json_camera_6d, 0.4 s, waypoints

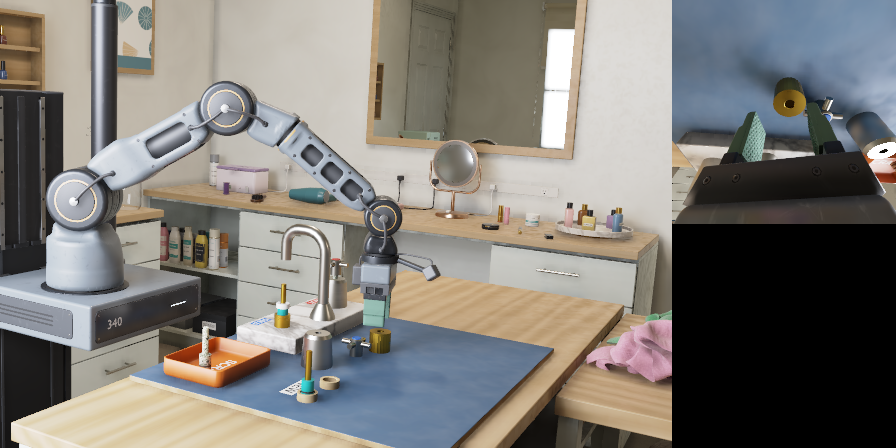R 76 171 1511, -5 99 15, -20 13 -97, 54. Base. Camera 470, 5 -99 -15
{"arm": {"position": [0.076, 0.171, 1.511], "rotation": [0.978, 0.079, -0.195, -0.204, 0.135, -0.970], "gripper": 0.054}, "base": [0.000, 0.000, 0.000]}

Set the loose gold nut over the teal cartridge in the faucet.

{"arm": {"position": [0.084, 0.173, 1.500], "rotation": [0.977, 0.078, -0.199, -0.208, 0.134, -0.969], "gripper": 0.054}, "base": [0.000, 0.000, 0.000]}
